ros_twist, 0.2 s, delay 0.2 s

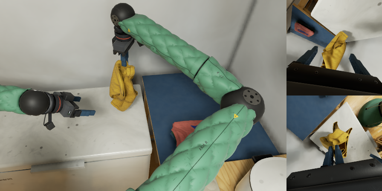R 790 -300 367, 0 0 -100, -93 37 0, 7. L 634 -136 270, 47 -61 -64, 75 66 -7, 97. Camera 48 -334 945, 69 -5 -73, -4 -100 3

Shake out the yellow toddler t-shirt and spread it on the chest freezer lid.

right_twist: {linear: {x: 0.001, y: -0.003, z: 0.000}, angular: {x: -0.01, y: 0.00, z: -0.45}}
right_gripper: {position: 0.005}
left_twist: {linear: {x: 0.032, y: -0.005, z: 0.019}, angular: {x: -0.72, y: 0.82, z: 0.90}}
left_gripper: {position: 0.070}
